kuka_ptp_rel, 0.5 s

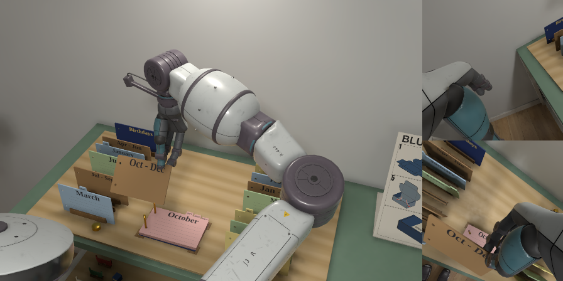R joints 148 36 -90 95 109 -107 71, 673 -101 222, -63 5 -77, 75 -21 -63, 0, tips 21 47 152, 34 66 154, 9 65 154. L joints 87 73 -9 113 76 -101 25, 632 493 243, 0 0 -100, -100 0 0, 119, tips 21 13 152, 30 -130 154, 6 -130 154. Torso joints 277. Base. Camera -190 -407 985, 78 16 -61, 21 -98 1

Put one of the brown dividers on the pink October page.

R: PTP_REL {A1 0.75, A2 -1.10, A3 -12.24, A4 -12.76, A5 15.01, A6 -5.73, A7 -10.24}
L: PTP_REL {A1 -0.08, A2 -0.06, A3 -0.09, A4 -0.02, A5 -0.10, A6 0.06, A7 -0.01}
